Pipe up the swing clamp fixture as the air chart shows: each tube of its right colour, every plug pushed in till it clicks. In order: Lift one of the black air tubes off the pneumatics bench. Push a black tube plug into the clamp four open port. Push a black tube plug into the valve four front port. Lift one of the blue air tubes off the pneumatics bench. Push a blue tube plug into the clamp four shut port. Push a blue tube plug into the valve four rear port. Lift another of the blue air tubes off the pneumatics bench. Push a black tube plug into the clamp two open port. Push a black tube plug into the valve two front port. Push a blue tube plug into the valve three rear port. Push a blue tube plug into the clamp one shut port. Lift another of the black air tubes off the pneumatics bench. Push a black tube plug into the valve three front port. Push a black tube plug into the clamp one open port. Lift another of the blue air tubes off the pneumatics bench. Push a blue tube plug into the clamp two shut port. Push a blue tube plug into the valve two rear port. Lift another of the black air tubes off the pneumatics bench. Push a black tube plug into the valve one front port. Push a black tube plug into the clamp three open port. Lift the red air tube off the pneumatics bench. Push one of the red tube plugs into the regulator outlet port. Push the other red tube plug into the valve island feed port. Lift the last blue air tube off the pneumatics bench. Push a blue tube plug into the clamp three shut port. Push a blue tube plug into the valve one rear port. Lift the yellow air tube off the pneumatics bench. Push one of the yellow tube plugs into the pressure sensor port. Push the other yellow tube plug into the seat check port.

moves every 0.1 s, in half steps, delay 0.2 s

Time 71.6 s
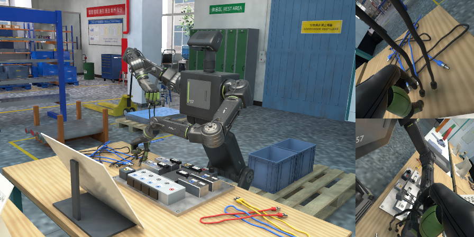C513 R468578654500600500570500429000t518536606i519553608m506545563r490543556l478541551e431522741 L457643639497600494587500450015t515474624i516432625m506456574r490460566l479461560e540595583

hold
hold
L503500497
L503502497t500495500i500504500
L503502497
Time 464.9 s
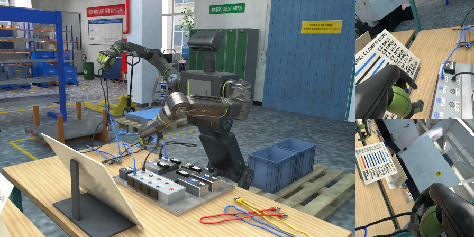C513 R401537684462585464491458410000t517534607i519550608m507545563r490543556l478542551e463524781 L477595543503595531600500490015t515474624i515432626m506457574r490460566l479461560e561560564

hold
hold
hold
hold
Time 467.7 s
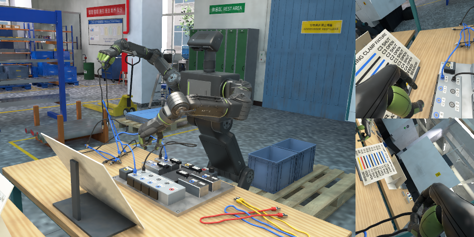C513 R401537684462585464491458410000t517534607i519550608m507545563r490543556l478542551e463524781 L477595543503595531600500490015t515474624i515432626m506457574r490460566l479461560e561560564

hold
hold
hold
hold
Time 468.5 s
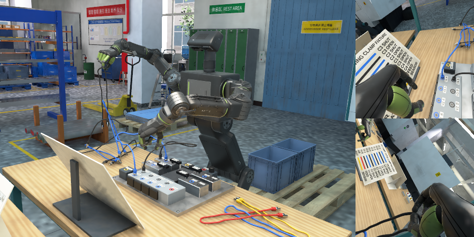C513 R401537684462585464491458410000t517534607i519550608m507545563r490543556l478542551e463524781 L477595543503595531600500490015t515474624i515432626m506457574r490460566l479461560e561560564

hold
hold
hold
hold
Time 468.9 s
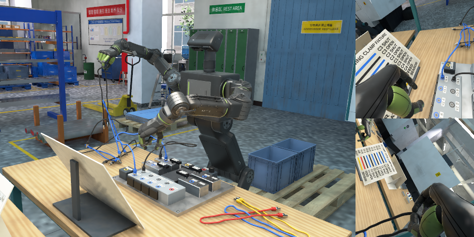C513 R401537684462585464491458410000t517534607i519550608m507545563r490543556l478542551e463524781 L477595543503595531600500490015t515474624i515432626m506457574r490460566l479461560e561560564

hold
hold
hold
hold
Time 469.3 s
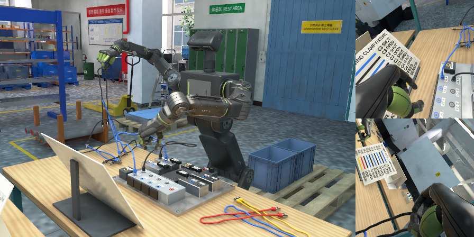C513 R401537684462585464491458410000t517534607i519550608m507545563r490543556l478542551e463524781 L477595543503595531600500490015t515474624i515432626m506457574r490460566l479461560e561560564

hold
hold
hold
hold
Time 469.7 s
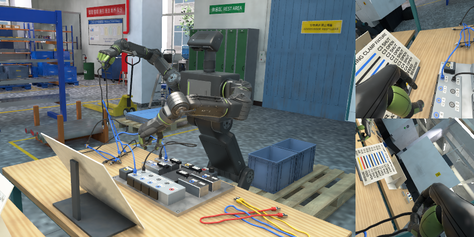C513 R401537684462585464491458410000t517534607i519550608m507545563r490543556l478542551e463524781 L477595543503595531600500490015t515474624i515432626m506457574r490460566l479461560e561560564

R487484490496498500500
R471470480493496502500
R463460475491496501500
R463456475491496501500e463494468
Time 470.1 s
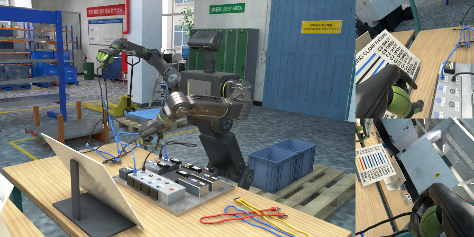C513 R397534681462584461493455411000t517534607i519550608m507545563r490543556l478542551e458525779 L477595543503595531600500490015t515474624i515432626m506457574r490460566l479461560e561560564

R464450477489496500500e468488466
R469444480489496502500e466494465
R474442484489494502500e467498468
R475442486489494500500e470494467
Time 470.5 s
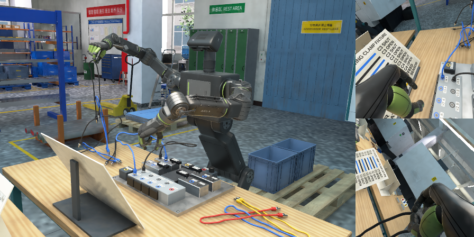C513 R389524676463581454495449414000t517534607i519550608m507545563r490543556l478542551e451523772 L477595543503595531600500490015t515474624i515432626m506457574r490460566l479461560e561560564

R477446487491496501500e474494468
R483454489491498501500e479494472
R491472495
hold
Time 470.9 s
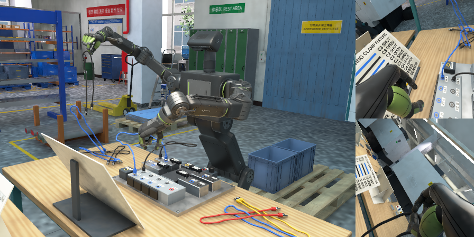C513 R383513673465577447498443418000t517534607i519550608m507545563r490543556l478542551e445522766 L477595543503595531600500490015t515474624i515432626m506457574r490460566l479461560e562560564

hold
hold
hold
hold
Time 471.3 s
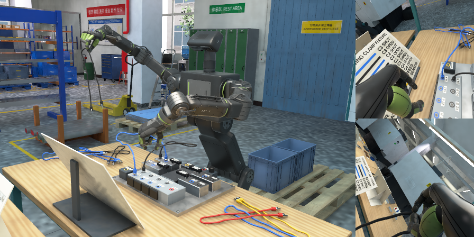C513 R383511673465577447498443418000t517534607i519550608m507545563r490543556l478542551e445522765 L477595543503595531600500490015t515474624i515432626m506457574r490460566l479461560e562560564

hold
hold
hold
hold
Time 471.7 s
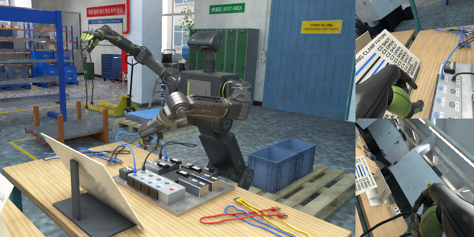C513 R383512672465577447498443418000t517534607i519550608m507545563r490543556l478542551e445522765 L477595543503595531600500490015t515474624i515432626m506457574r490460566l479461560e562560564

hold
hold
hold
hold
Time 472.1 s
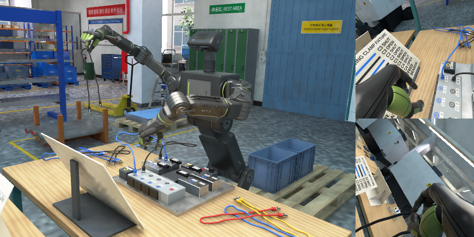C513 R383512673465577447498443418000t517534607i519550608m507545563r490543556l478542551e445522765 L477595543503595531600500490015t515474624i515432626m506457574r490460566l479461560e562560564

hold
hold
hold
hold
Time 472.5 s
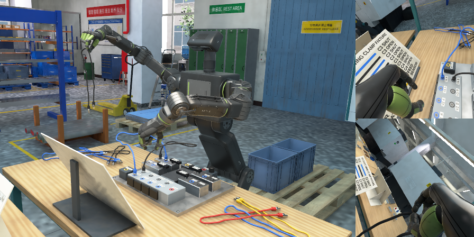C513 R383512673465577447498443418000t517534607i519550608m507545563r490543556l478542551e445522765 L477595543503595531600500490015t515474624i515432626m506457574r490460566l479461560e562560564

hold
hold
hold
hold
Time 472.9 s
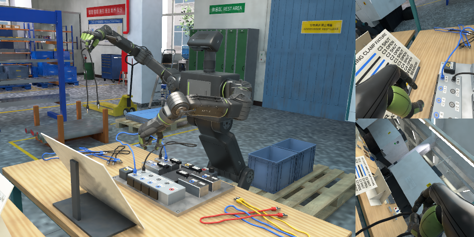C513 R383512673465577447498443418000t517534607i519550608m507545563r490543556l478542551e445522765 L477595543503595531600500490015t515474624i515432626m506457574r490460566l479461560e562560564

hold
hold
hold
hold
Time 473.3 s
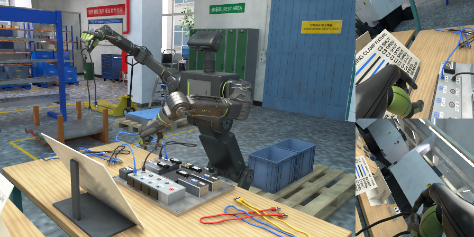C513 R383512672465577447498443418000t517534607i519550608m507545563r490543556l478542551e445522765 L477595543503595531600500490015t515474624i515432626m506457574r490460566l479461560e562560564

hold
hold
hold
hold
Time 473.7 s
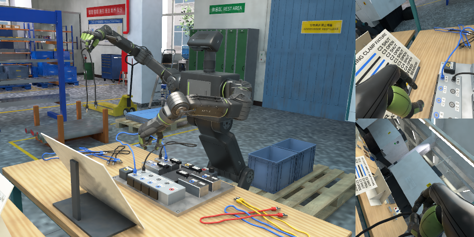C513 R383512673465577447498443418000t517534607i519550608m507545563r490543556l478542551e445522765 L477595543503595531600500490015t515474624i515432626m506457574r490460566l479461560e562560564

hold
hold
hold
hold
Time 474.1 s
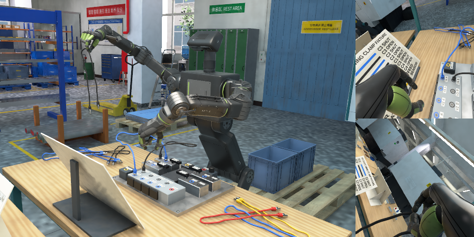C513 R383512672465577447498443418000t517534607i519550608m507545563r490543556l478542551e445522765 L477595543503595531600500490015t515474624i515432626m506457574r490460566l479461560e562560564

hold
hold
hold
hold
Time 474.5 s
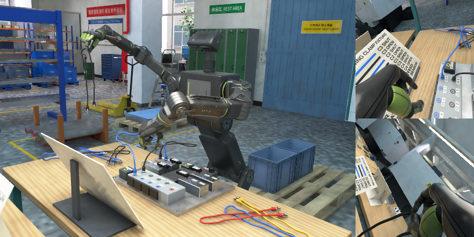C513 R383512673465577447498443418000t517534607i519550608m507545563r490543556l478542551e445522765 L477595543503595531600500490015t515474624i515432626m506457574r490460566l479461560e562560564

hold
hold
hold
hold
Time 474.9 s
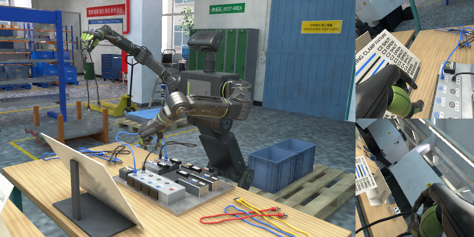C513 R383512673465577447498443418000t517534607i519550608m507545563r490543556l478542551e445522765 L477595543503595531600500490015t515474624i515432626m506457574r490460566l479461560e562560564

hold
hold
hold
hold
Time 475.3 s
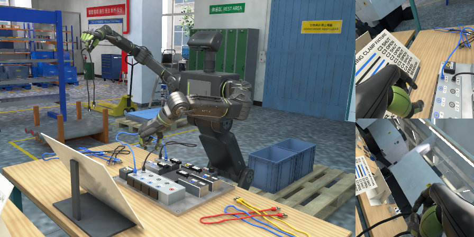C513 R383512672465577447498443418000t517534607i519550608m507545563r490543556l478542551e445522765 L477595543503595531600500490015t515474624i515432626m506457574r490460566l479461560e562560564

hold
hold
hold
hold
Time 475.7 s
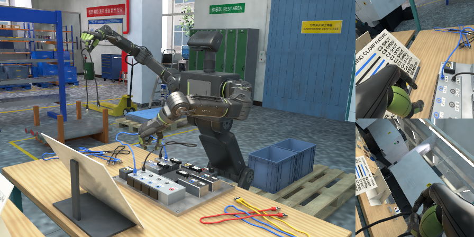C513 R383512673465577447498443418000t517534607i519550608m507545563r490543556l478542551e445522765 L477595543503595531600500490015t515474624i515432626m506457574r490460566l479461560e562560564

hold
hold
hold
hold
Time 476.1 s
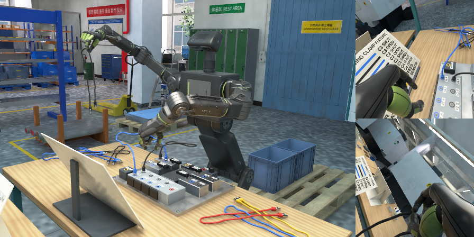C513 R383512672465577447498443418000t517534607i519550608m507545563r490543556l478542551e445522765 L477595543503595531600500490015t515474624i515432626m506457574r490460566l479461560e562560564

hold
hold
hold
hold
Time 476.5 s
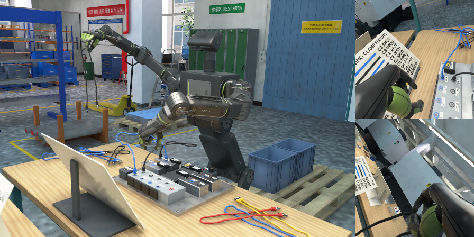C513 R383512673465577447498443418000t517534607i519550608m507545563r490543556l478542551e445522765 L477595543503595531600500490015t515474624i515432626m506457574r490460566l479461560e562560564

hold
hold
hold
hold
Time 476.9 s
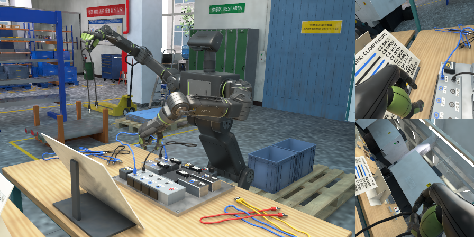C513 R383512673465577447498443418000t517534607i519550608m507545563r490543556l478542551e445522765 L477595543503595531600500490015t515474624i515432626m506457574r490460566l479461560e562560564

hold
hold
hold
hold
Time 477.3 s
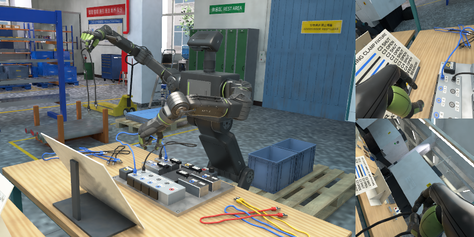C513 R383512672465577447498443418000t517534607i519550608m507545563r490543556l478542551e445522765 L477595543503595531600500490015t515474624i515432626m506457574r490460566l479461560e562560564

hold
hold
hold
hold
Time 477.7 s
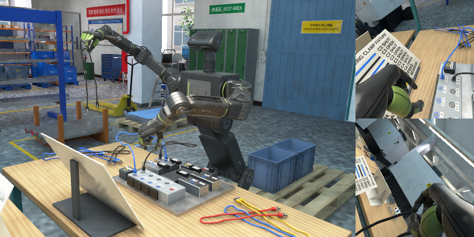C513 R383512673465577447498443418000t517534607i519550608m507545563r490543556l478542551e445522765 L477595543503595531600500490015t515474624i515432626m506457574r490460566l479461560e562560564

hold
hold
hold
hold
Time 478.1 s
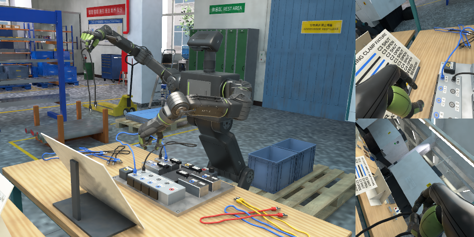C513 R383512673465577447498443418000t517534607i519550608m507545563r490543556l478542551e445522765 L477595543503595531600500490015t515474624i515432626m506457574r490460566l479461560e562560564

hold
hold
hold
hold
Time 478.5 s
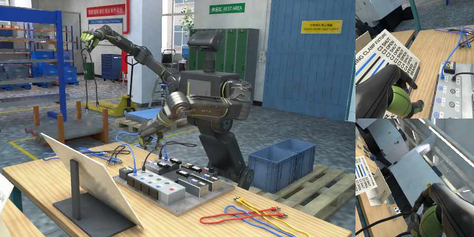C513 R383512673465577447498443418000t517534607i519550608m507545563r490543556l478542551e445522765 L477595543503595531600500490015t515474624i515432626m506457574r490460566l479461560e562560564

hold
hold
hold
hold
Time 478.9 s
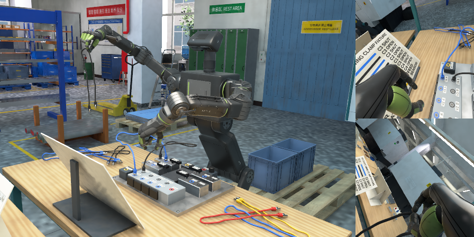C513 R383512673465577447498443418000t517534607i519550608m507545563r490543556l478542551e445522765 L477595543503595531600500490015t515474624i515432626m506457574r490460566l479461560e562560564

hold
hold
hold
hold
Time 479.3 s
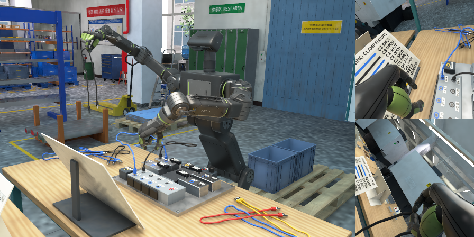C513 R383512672465577447498443418000t517534607i519550608m507545563r490543556l478542551e445522765 L477595543503595531600500490015t515474624i515432626m506457574r490460566l479461560e562560564

hold
hold
hold
hold
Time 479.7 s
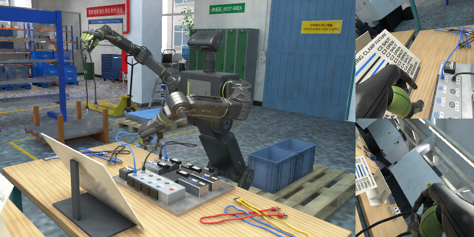C513 R383512673465577447498443418000t517534607i519550608m507545563r490543556l478542551e445522765 L477595543503595531600500490015t515474624i515432626m506457574r490460566l479461560e562560564

hold
hold
hold
hold
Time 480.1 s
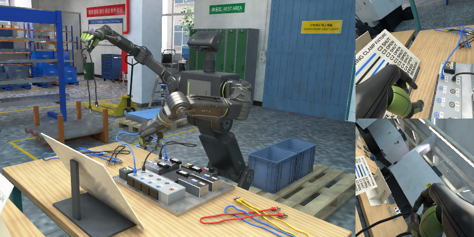C513 R383512673465577447498443418000t517534607i519550608m507545563r490543556l478542551e445522765 L477595543503595531600500490015t515474624i515432626m506457574r490460566l479461560e562560564

hold
hold
hold
hold
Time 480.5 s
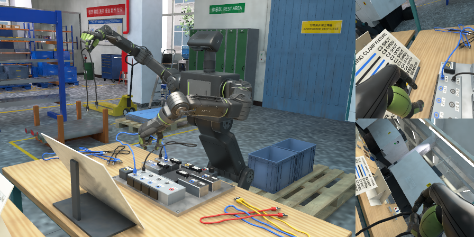C513 R383512672465577447498443418000t517534607i519550608m507545563r490543556l478542551e445522765 L477595543503595531600500490015t515474624i515432626m506457574r490460566l479461560e562560564

hold
hold
hold
hold
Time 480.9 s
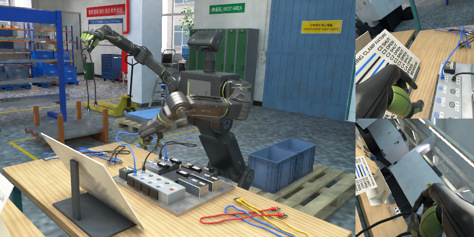C513 R383512673465577447498443418000t517534607i519550608m507545563r490543556l478542551e445522765 L477595543503595531600500490015t515474624i515432626m506457574r490460566l479461560e562560564

hold
hold
hold
hold
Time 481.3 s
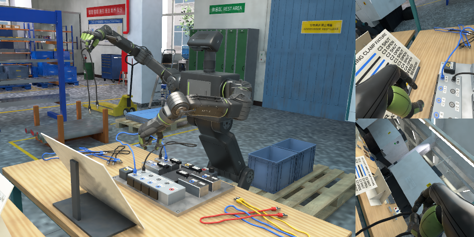C513 R383512673465577447498443418000t517534607i519550608m507545563r490543556l478542551e445522765 L477595543503595531600500490015t515474624i515432626m506457574r490460566l479461560e562560564

hold
hold
hold
hold
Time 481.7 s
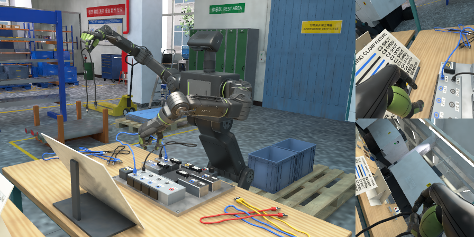C513 R383512673465577447498443418000t517534607i519550608m507545563r490543556l478542551e445522765 L477595543503595531600500490015t515474624i515432626m506457574r490460566l479461560e562560564

hold
hold
hold
hold
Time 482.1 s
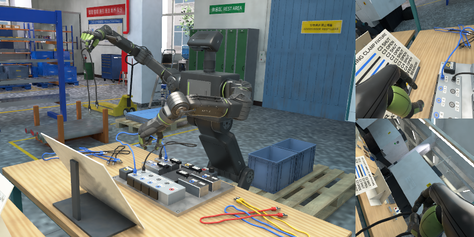C513 R383512673465577447498443418000t517534607i519550608m507545563r490543556l478542551e445522765 L477595543503595531600500490015t515474624i515432626m506457574r490460566l479461560e562560564

R518510503496498500500
R535524505491498501500
R545534507489498500500
R551538507489498500500
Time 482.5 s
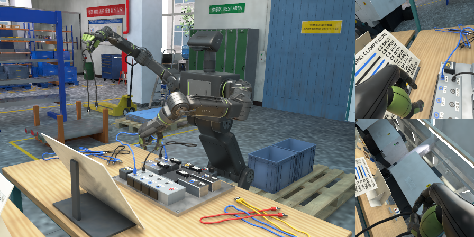C513 R386514673465575444499440420000t517534607i519550608m507545563r490543556l478542551e445527769 L477595543503595531600500490015t515474624i515432626m506457574r490460566l479461560e562560564

R552538503487498499500
R556536498487496499500
R559534493489494500500e457652468
R558530488489496502500e461642451
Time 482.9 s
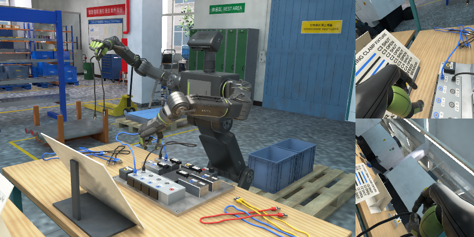C513 R396523673466569437500433426000t517534607i519550608m507545563r490543556l478542551e442549774 L477595543503595531600500490015t515474624i515432626m506457574r490460566l479461560e561560564

R556526488487498499500
R559518486487498499500
R555510485489498500500
R544506485492498499500
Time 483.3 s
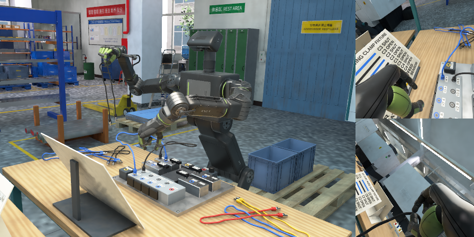C513 R408529670468563429502426433000t517534607i519550608m507545563r490543556l478542551e437574765 L477595543503595531600500490015t515474624i515432626m506457574r490460566l479461560e562560564

R525504490
R510500497500498500500
hold
hold
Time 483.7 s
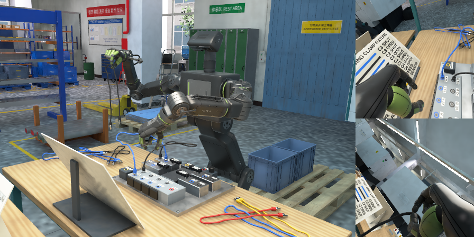C513 R414530667468560427502423436000t517534607i519550608m507545563r490543556l478542551e438577764 L477595543503595531600500490015t515474624i515432626m506457574r490460566l479461560e561560564

hold
hold
hold
hold
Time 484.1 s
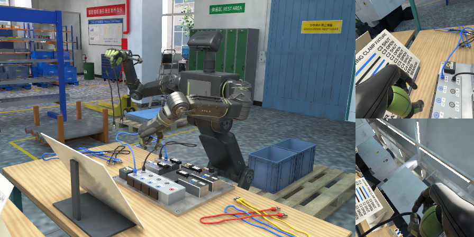C513 R414530667469560427503423436000t517534607i519550608m507545563r490543556l478542551e438577764 L477595543503595531600500490015t515474624i515432626m506457574r490460566l479461560e561560564

hold
hold
hold
hold
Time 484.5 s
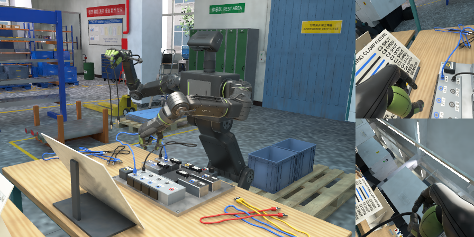C513 R414530667469560427503423436000t517534607i519550608m507545563r490543556l478542551e438577764 L477595543503595531600500490015t515474624i515432626m506457574r490460566l479461560e561560564

hold
hold
hold
hold
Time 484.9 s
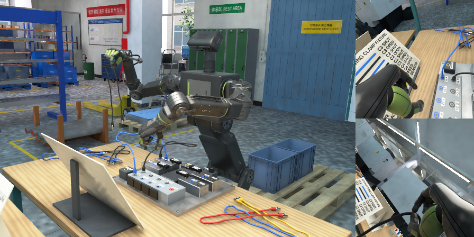C513 R414530667469560427503423436000t517534607i519550608m507545563r490543556l478542551e438577764 L477595543503595531600500490015t515474624i515432626m506457574r490460566l479461560e561560564

hold
hold
hold
hold
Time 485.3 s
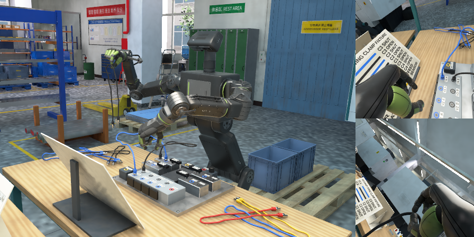C513 R414530667469560427503423436000t517534607i519550608m507545563r490543556l478542551e438577764 L477595543503595531600500490015t515474624i515432626m506457574r490460566l479461560e561560564

hold
hold
hold
hold
